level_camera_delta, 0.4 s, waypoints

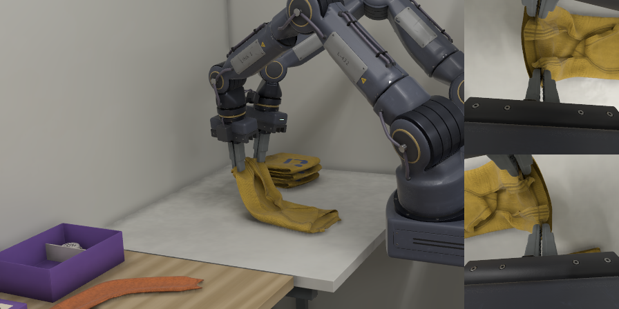R 44 459 1872, -18 98 -2, -68 -10 72, 2. L -9 459 1795, 6 99 13, 74 4 -67, 4. Base. Camera 1362, -1 23 97, 100 5 0

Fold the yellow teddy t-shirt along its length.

R527480476505500507502 L527479476507499507502
